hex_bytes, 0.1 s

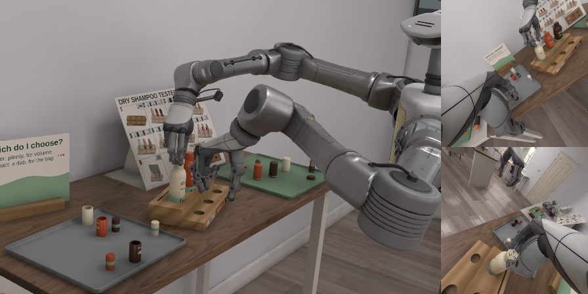R -74 483 1509, 0 100 -1, -25 -1 -97, 22, tips 15 31 134, 26 69 135, 7 70 135, -11 46 60. L 27 445 1186, 0 100 0, 82 1 -57, 57, tips 13 -14 134, 26 -87 135, 7 -87 135, -11 -43 71. Base. Camera 1497, 2 28 96, 100 -7 0

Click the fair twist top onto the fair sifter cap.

7FA7FE7FB80180378EEED80080080080080080080080080080080080080080080080080080073F800800800800800800800800800800800800800800800
